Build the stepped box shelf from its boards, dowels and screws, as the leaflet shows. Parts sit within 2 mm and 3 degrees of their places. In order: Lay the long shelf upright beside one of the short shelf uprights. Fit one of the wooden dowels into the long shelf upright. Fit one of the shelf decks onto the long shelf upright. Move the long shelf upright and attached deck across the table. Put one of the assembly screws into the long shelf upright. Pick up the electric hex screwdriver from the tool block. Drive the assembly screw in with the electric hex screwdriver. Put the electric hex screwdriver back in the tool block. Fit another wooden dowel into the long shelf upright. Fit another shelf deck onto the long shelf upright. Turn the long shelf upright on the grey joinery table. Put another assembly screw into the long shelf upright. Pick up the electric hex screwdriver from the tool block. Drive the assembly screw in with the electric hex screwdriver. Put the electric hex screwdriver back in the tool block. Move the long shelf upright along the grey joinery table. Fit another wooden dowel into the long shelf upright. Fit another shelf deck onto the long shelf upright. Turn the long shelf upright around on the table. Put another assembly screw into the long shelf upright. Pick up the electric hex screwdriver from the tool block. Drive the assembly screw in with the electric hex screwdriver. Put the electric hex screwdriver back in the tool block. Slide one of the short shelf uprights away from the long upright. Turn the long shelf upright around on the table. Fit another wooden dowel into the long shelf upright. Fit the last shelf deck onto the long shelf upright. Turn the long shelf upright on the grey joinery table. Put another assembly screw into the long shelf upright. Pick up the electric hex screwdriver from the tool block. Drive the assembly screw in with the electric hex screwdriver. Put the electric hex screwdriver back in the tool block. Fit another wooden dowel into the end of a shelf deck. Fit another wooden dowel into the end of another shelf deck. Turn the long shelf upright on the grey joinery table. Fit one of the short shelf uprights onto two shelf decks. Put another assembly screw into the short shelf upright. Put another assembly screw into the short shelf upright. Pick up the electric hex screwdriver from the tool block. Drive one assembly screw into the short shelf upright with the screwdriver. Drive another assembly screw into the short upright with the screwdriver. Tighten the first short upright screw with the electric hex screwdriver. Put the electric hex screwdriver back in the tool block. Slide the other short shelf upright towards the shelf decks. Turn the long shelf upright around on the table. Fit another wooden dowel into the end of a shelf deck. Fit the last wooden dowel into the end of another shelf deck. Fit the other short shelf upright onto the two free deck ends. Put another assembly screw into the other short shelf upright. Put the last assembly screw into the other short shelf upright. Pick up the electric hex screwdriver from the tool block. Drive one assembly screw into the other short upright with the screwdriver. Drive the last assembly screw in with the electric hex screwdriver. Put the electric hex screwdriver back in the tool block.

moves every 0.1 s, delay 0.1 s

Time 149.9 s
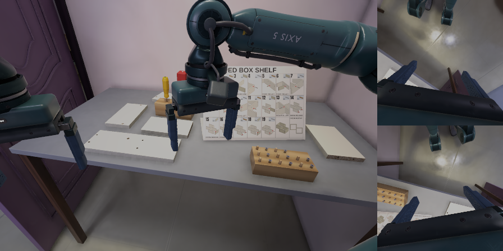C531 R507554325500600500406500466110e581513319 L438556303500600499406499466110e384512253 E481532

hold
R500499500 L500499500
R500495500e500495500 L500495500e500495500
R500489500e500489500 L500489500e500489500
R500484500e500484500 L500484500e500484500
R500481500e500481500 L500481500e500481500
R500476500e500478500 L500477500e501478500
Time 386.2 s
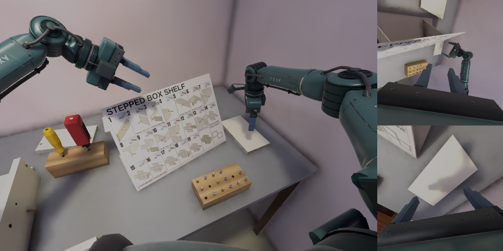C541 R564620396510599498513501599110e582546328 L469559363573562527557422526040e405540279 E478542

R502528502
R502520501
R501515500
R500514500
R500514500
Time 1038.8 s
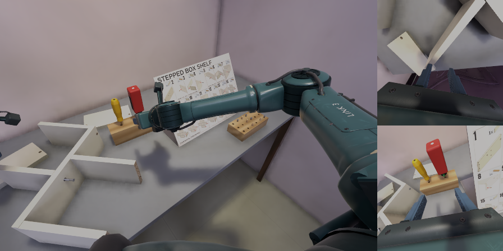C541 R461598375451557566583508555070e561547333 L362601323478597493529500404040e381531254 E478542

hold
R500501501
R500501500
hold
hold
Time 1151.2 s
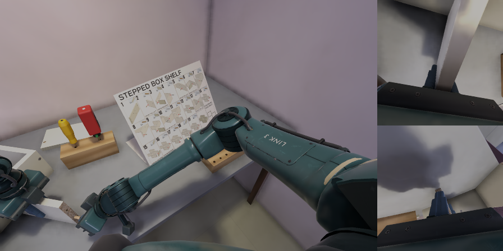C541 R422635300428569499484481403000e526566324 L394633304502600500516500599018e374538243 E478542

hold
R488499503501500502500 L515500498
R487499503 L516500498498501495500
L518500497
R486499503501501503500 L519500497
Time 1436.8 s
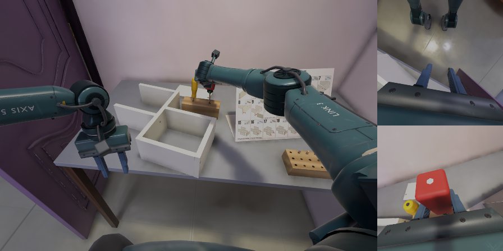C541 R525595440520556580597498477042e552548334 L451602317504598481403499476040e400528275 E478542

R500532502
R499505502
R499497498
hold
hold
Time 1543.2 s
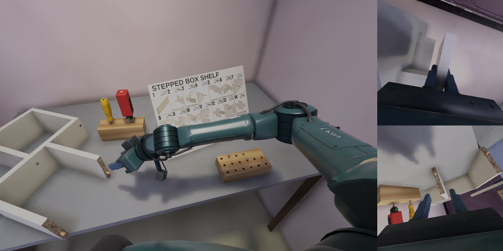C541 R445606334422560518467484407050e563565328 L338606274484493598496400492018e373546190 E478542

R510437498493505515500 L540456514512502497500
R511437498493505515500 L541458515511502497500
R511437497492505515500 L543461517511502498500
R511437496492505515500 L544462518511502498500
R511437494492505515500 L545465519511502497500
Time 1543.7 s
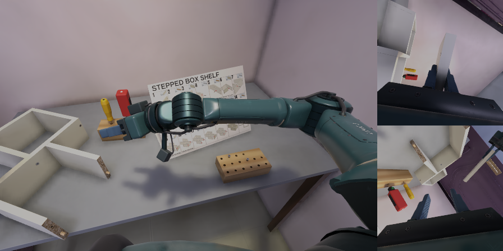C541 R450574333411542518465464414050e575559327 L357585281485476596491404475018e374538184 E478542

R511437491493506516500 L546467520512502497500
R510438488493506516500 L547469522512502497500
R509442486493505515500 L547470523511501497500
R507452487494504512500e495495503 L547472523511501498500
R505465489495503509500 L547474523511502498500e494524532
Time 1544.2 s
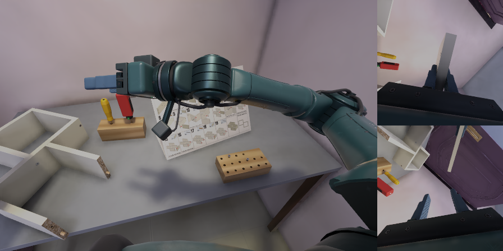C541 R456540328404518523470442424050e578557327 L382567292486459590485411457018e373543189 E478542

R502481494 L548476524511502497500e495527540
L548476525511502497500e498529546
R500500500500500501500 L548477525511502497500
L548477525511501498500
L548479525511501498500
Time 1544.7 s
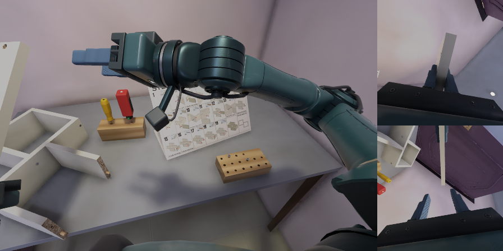C541 R458528324404510526474435429050e577556328 L407554306485443581479422441018e371558211 E478542

L545480524510502497500e519527554
L537483519508502498500e518517545
L527488514506501499500
L514494507
hold
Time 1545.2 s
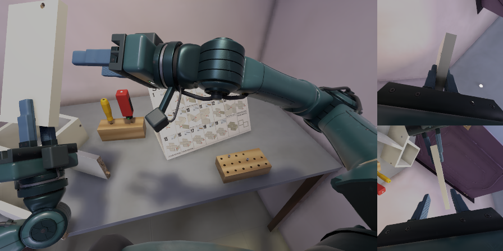C541 R458528324404509526475435429050e577556328 L431543318484430570474435429018e380571236 E478542

L500499500501500500500
hold
hold
hold
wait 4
R488500502501500500500
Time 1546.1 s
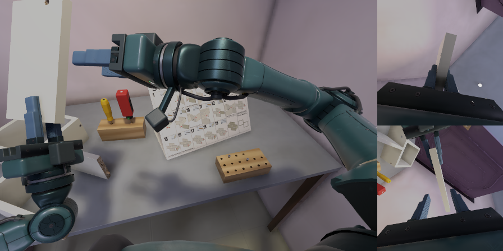C541 R458528324404509526475435429050e577556328 L432543319483430569474435428018e381572238 E478542

R476500504
R470501506
R470502507
R473502506
R476502506
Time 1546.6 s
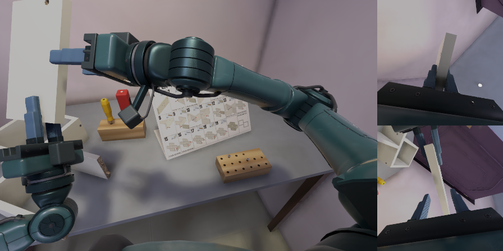C541 R448529326404509526474435428050e565557330 L432543319483430569474435428018e381572238 E478542

R479502506
R483501505
R490501502
hold
R500500500
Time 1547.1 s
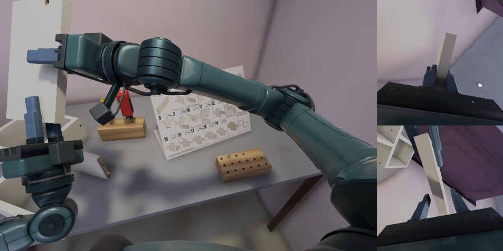C541 R436530329404509526474435428050e555558331 L432543319483430569474435428018e381572238 E478542

hold
R500499500501500499460
R500499500501500499460
R500500500500500500460
R501501500499500500463
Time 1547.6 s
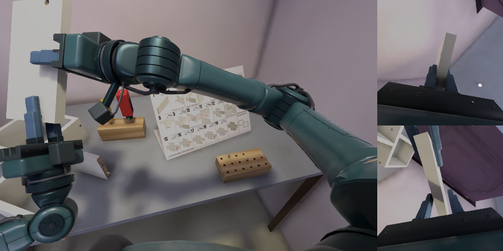C541 R436529329404510526474436428032e555557332 L432543319483430569474435428018e381572238 E478542

hold
hold
R500500500
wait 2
L500499499500500500527
hold
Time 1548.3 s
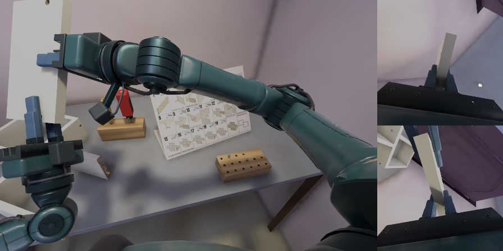C541 R436530329404510526474435428018e555557331 L432543319484430570474435429018e381572238 E478542

L500500500
R500498500501500501500
R500498500
hold
hold
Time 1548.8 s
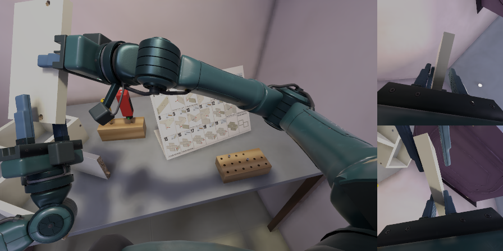C541 R436530329404510526474436428018e555557331 L432543319484430570474435429045e381572238 E478542

hold
L501505495
L503513486
L505522477
L507530471
L507529471e503511487
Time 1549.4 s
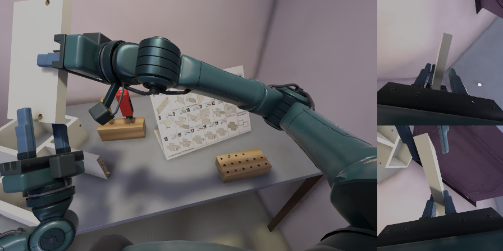C541 R436530329404510526474436428018e555557331 L433548314484430570474435429045e381574234 E478542

L506523477
L504514486
L501506494
hold
L500500500
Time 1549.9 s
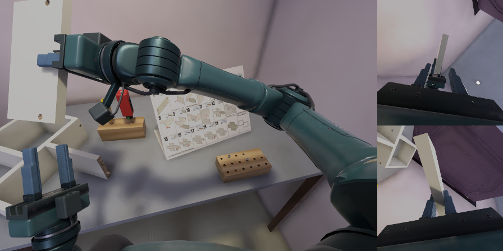C541 R436530329404510526474436428018e555557331 L436559303484430570474435429045e382578229 E478542

hold
R504501504497501501500
R510504513490502502500
R517510523483503503500
R522517532477503504500
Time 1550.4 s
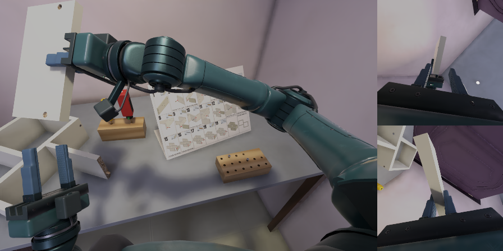C541 R439531333404511527474428436018e557558331 L436559303484430570474435429045e382578229 E478542

R525523536474504504500
R526527535474504504500
R524531533476504504500
R522532531478504504500
R519529526481504503500
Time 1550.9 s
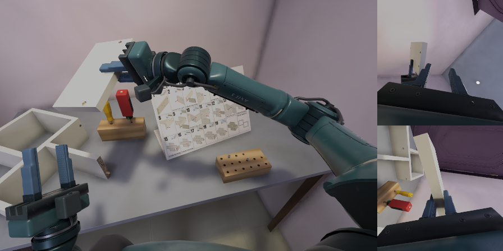C541 R451546351405518526476406477018e572564327 L436559303484430570474435429045e382578229 E478542

R514522519486503502500
R508513511492502502500
R503506505
R501500501
hold
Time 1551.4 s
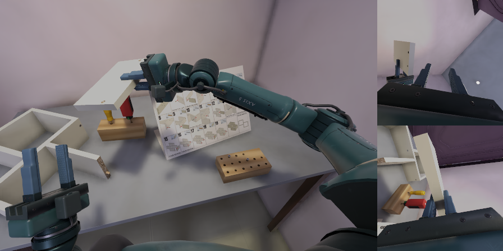C541 R457554359406520526478403496018e578567324 L436559303484430570474435429045e382578229 E478542

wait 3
R500498499
hold
hold
R500499499
hold
Re502495501
Re506483504
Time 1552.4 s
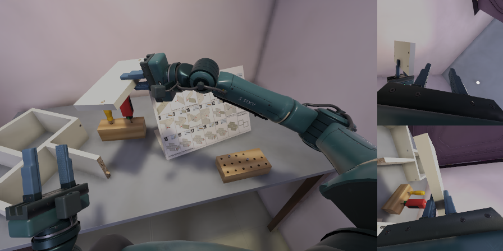C541 R457554358406520526478403496018e578567324 L436559303484430570474435429045e382578229 E478542

Re509473506
Re508468507
Re507467506
Re506470504
Re504473503
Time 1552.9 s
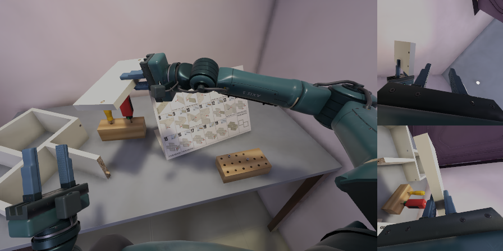C541 R456554358406520526478403495018e582553327 L436559303484430570474435429045e382578229 E478542

Re503476502
Re500477502
R500499500499499501500e501480501
Re500483501
R501499500500500500500e499485500
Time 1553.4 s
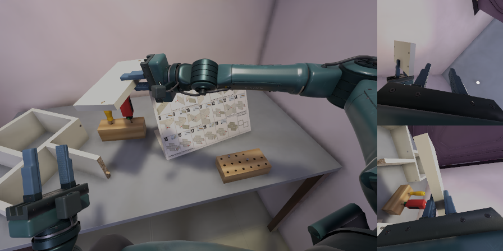C541 R456554358405520526478402496018e582540328 L436559303484430570474435429045e382578229 E478542

Re500488500
Re499490500
hold
hold
hold
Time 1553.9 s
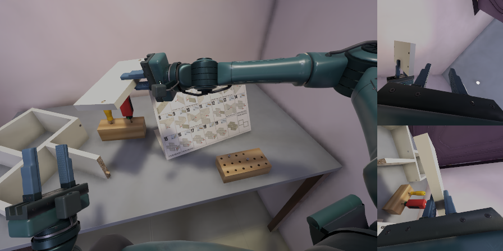C541 R457554358406520526478403496018e582533328 L436559303484430570474435429045e382578229 E478542

hold
B500501500
B499503497
B499507493
B499511489
B499515486
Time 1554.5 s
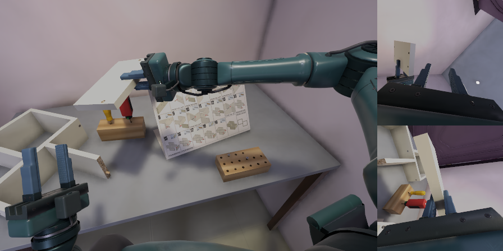C541 R457554358406520526478403496018e582533328 L436559303484430570474435429045e382578229 E478542

B498519482
B497523479
B497526475
B497529472
B497531470
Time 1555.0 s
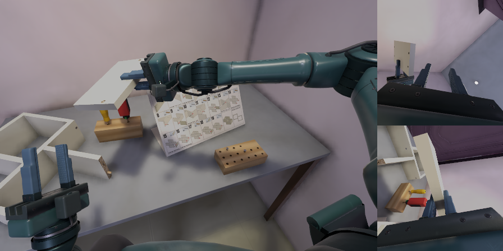C541 R457554358406520526478403496018e582533330 L436559303484430570474435429045e383578229 E478542

B497533468
B497535466
B497537465
B496538464
B496539463
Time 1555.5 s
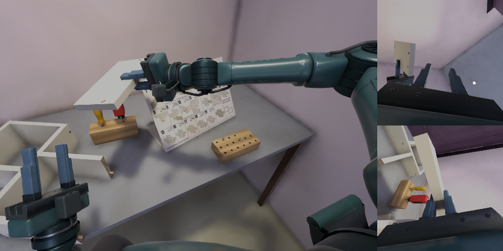C541 R457554358406520526478403496018e582533330 L436559303483430570474435429045e384578229 E478542

B497539463
B497538463
B497537464
B496536466
B497534467
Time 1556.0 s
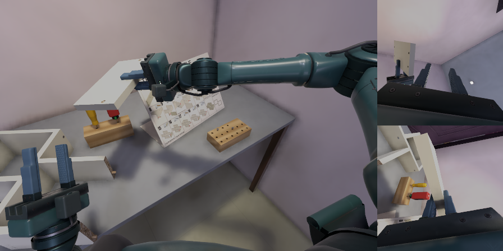C541 R457554358406520526478403496018e582533330 L436559303484430570474435429045e384578229 E478542

B497532469
B497530471
B497527474
B498524477
B498520481
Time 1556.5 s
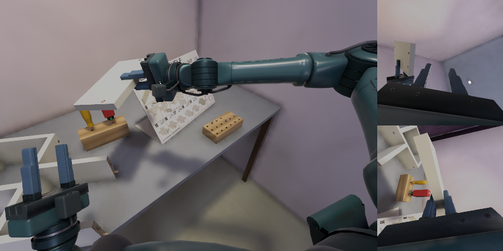C541 R457554358406520526478403496018e582533329 L436559303483430570474435429045e383578229 E478542

B498516484
B498513488
B499509492
B500505496
hold
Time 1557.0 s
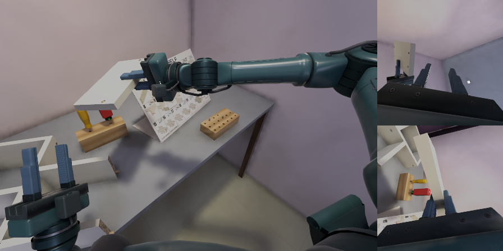C541 R457554358406521526478403496018e582533328 L436559303483430570474435429045e382578229 E478542

hold
hold
hold
R497505500492503500500 L504488497507505501495
R495510499484507499500e494509503 L509476493515510503500
R493514498477511499500e490513504 L513468489522513505500e498496504
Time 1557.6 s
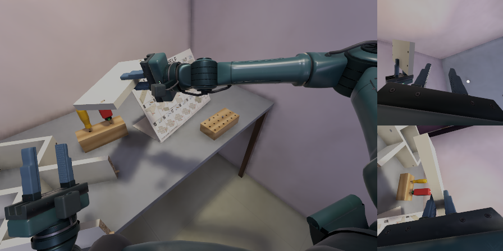C541 R456555358406522526477403501018e581533328 L437557303486427567472438427044e382578230 E478542

R493516498473513499500 L516465485525516507500e496486514
R493517498471514500500 L519467481526518509500e495481519
R495517499471515500500 L519471478526519511500e496482516
R497517498472516499500 L520478475525519512500e497484514
R498517497473517499500 L520484473525519514500e498483515
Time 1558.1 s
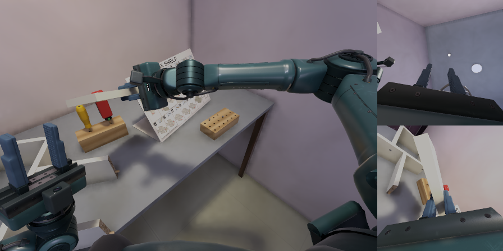C541 R453564357414540533481417553018e575539331 L445539294513405529454468417040e380571236 E478542

R500518496473517498500 L521491471524518516500e498483514
R501518495473518498500 L520497471522517517500e499483513
R502518494474519498500 L520503471521517519500e499482513
R503519493475519497500 L519508471521516520500e499480513
R504519492476520496500 L517514472521515522500
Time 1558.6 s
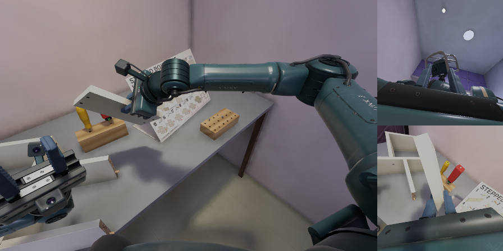C541 R453574355428561533503456590018e568542332 L456536279543412479433485427040e379561244 E478542

R504518490477521496500 L516518474520514524500
R504519487477522495500 L514524476520512525500
R504520486477523494500 L512528479519510526500e499476508
R503521483479524493500 L509531483519508527500
R502521480480524492500 L507534486519507527500
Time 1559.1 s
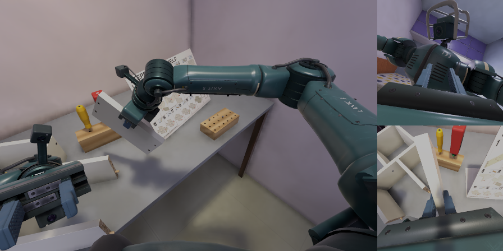C541 R455585349448582526539496592018e559544334 L464547266564452440425477438040e378550249 E478542

R501522477481524491500 L504536491518505527500
R500523475482525490500 L502537495518502528500e499476501
R498524471484526489500e483502499 L498538499519500528500e499473499
R495525467485526488500e466507496 L495538503519498528500e499473498
R492526464487526486500 L492537508519496528500
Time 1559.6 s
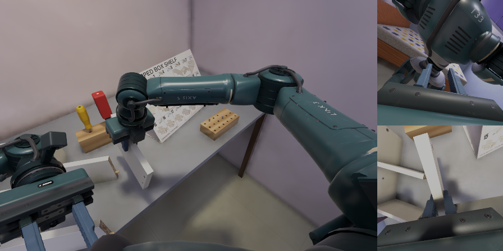C541 R455597338471595514574513566018e545547333 L466565261569505428434463435040e378538250 E478542

R489526462488525486500 L489535513519495527500
R490522467491520488500 L486533517520493526500
R492517475494514491500 L484529521521491526500e500473492
R495508486497508495500 L481525525521489525500e501473492
L479521528522488523500e501475490
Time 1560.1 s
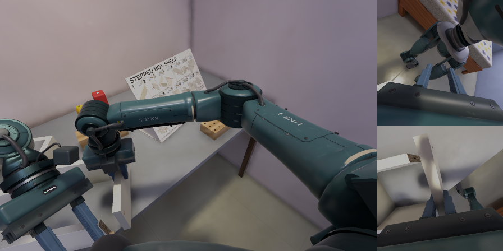C541 R451610320499600499597502526018e526553328 L461583268558561446461462416040e378525247 E478542

R500499500 L477516530523487521500e501476488
L476510530522487519500e501478488
L479505526519489515500e502482491
L484503520514492511500e502487494
L491501511507496506500e501493497
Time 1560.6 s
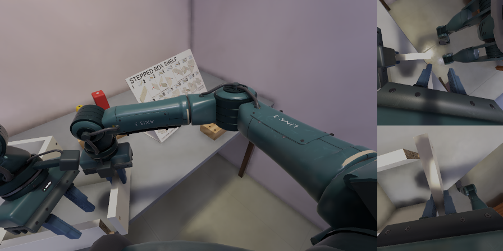C541 R450612317501600498598499522018e525553327 L448593284532594492495493400040e378513242 E478542

Le501498500
hold
hold
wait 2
R501499501
hold
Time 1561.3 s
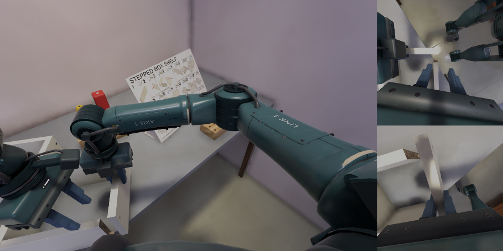C541 R450612317501600498598499522018e525553327 L445593287527596499499499400040e379511241 E478542

hold
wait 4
L500500500501500500500
hold
R500504499
R500515498500499500500
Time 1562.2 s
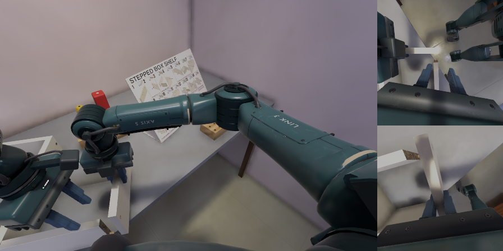C541 R450612317501600498598499522018e525553328 L445593287527596500499500400040e378511241 E478542

R500522498500498500500
R500520499
R501514500
R501512499
R500508500
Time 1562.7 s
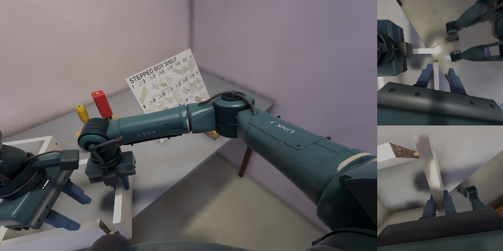C541 R450620317501600498597499523018e525558326 L445593287527596500499500400040e378511241 E478542

R500509500
hold
hold
R501504500
R501500500500500500516
